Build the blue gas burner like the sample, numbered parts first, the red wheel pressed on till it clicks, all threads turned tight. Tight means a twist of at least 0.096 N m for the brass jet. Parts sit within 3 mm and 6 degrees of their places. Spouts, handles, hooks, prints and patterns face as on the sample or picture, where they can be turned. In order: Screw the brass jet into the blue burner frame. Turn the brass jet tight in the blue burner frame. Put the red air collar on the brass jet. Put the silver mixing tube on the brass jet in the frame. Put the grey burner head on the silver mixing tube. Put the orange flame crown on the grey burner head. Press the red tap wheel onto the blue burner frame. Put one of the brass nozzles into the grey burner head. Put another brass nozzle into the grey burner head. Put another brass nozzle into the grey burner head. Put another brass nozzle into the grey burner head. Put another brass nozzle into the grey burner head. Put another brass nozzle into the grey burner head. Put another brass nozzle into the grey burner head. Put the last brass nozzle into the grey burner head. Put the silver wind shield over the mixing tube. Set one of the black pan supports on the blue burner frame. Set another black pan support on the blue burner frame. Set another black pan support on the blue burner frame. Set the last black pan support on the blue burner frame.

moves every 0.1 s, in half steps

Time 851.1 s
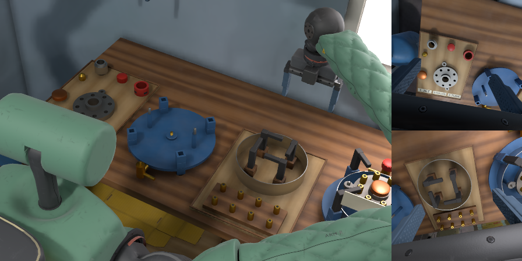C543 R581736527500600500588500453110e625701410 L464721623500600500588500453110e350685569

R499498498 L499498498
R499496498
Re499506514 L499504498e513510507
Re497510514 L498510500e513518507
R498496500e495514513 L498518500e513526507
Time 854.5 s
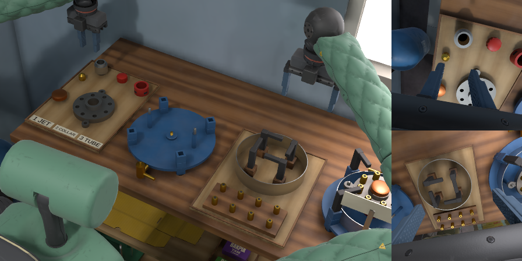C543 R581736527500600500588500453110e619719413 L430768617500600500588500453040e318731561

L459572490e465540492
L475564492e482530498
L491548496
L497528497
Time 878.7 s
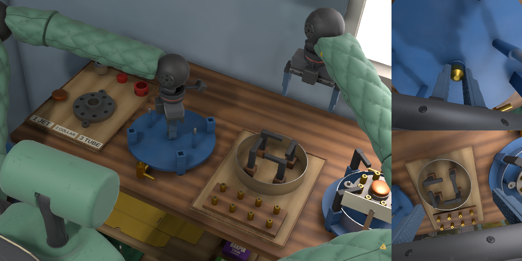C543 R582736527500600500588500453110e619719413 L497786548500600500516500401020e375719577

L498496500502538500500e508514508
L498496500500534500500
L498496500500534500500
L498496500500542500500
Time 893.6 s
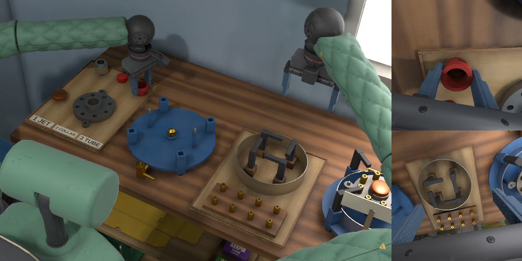C543 R581736527500600500588500453110e619719413 L472793602500600500432500427045e347746580

L501482496
L502464492500498500500
L507442477500494500500
L518428459500490500500e525466500
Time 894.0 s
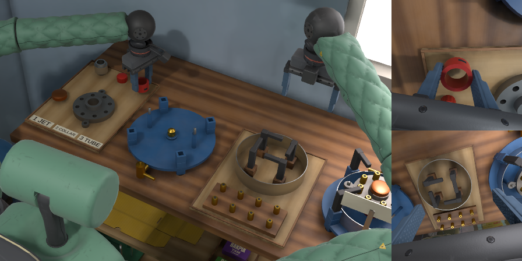C543 R581736527500600500588500453110e619719413 L472787601500600500434500425045e348744580

L526426440500488500500e533454498
L534434426500486500500
L538446419500486500500
L542454411500486500500
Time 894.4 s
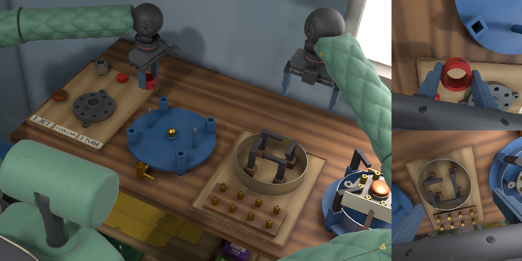C543 R581736527500600500588500453110e619719413 L479773586500600500441500419045e354734579

L540466411500484500500e547468501
L543474405500484500500e551464500
L543486407500484500500e553470502
L543498405498486500500e557476503
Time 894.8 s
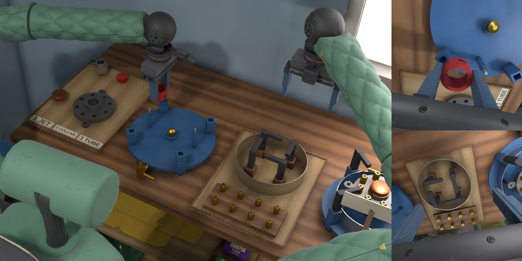C543 R582736527500600500588500453110e619719413 L489768566500600501451501413045e364726579

L539518413498486500500e556486505
L536536418498486500500e556496507
L524550442500490498500e542512512
L515558464500492498500e530520513
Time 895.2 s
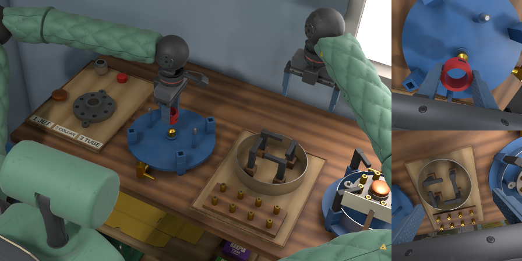C543 R582736527500600500588500453110e619719413 L496776550500600501459500409045e374723579

L504548482e518522512
L499530496e510518509
L498512500
L498502500500498500500
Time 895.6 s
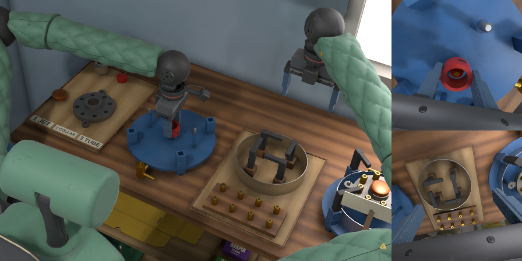C543 R582736527500600500588500453110e619719413 L497784548500600500461500408045e375726580

hold
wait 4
L496496499
hold
hold
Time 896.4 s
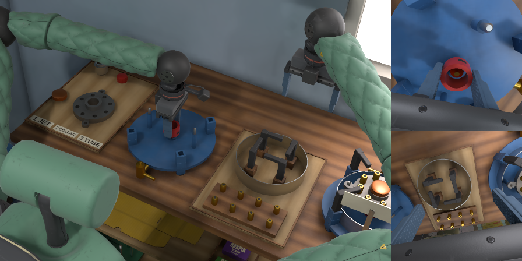C543 R582736527500600500588500453110e619719413 L497783548500600500462500407045e375726580

hold
L498500500
L498504500
L498506500
L498508500
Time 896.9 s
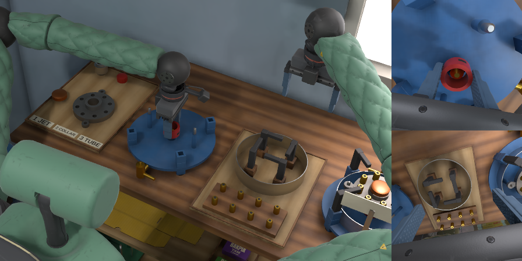C543 R582736527500600500588500453110e619719413 L497785548500600500462500407045e375726581

L499508498
L499506498
L498506500
L498508500
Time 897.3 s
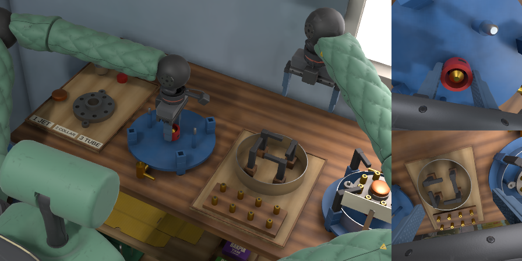C543 R582736527500600500588500453110e619719413 L497787548500600500462500407045e376727581

L496506499
hold
hold
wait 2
L498498500500500500513
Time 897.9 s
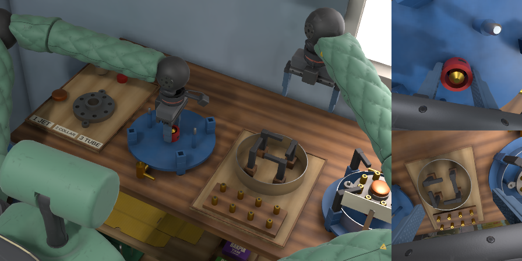C543 R582736527500600500588500453110e619719413 L497788548500600500462500407045e376728581

hold
hold
hold
L499494498
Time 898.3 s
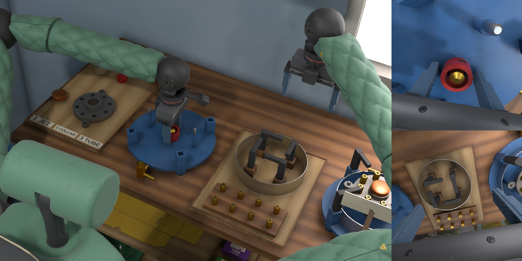C543 R582736527500600500588500453110e619719413 L497788548500600500462500407058e376728581

L499478498
L496460501e499488496
L490442508500496498503e492480490
L484432517500490498500e482480490
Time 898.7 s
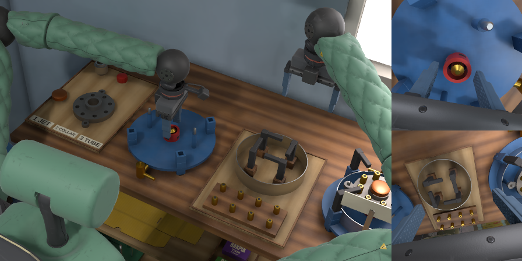C543 R582736527500600500588500453110e619719413 L497781549500600501463501407058e374725580

L466434537500486500500e465490490
L451442558500482500500e449500490
L439454574498480500500e439508490
L436466577500478500500e439510490
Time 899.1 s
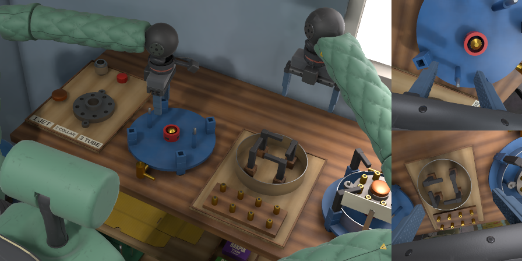C543 R581736527500600500588500453110e619719413 L488769560501600500475500403061e363723577

L434476581500476500500e441516490
L434484579500476500500e444522493
L434490581500476500500e448522492
L433496583501476502500
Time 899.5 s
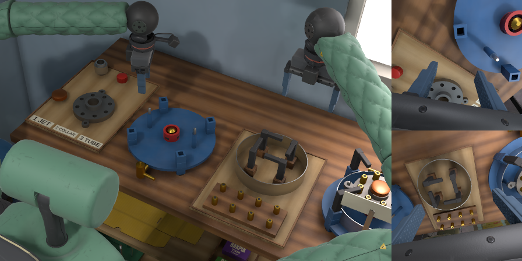C543 R582736527500600500588500453110e620719413 L474766577501600500492500400061e349726574

L433500585502476500500
L434504581500476500500e457526492
L434508581500474500500e461524493
L434508581502474500500e466524494
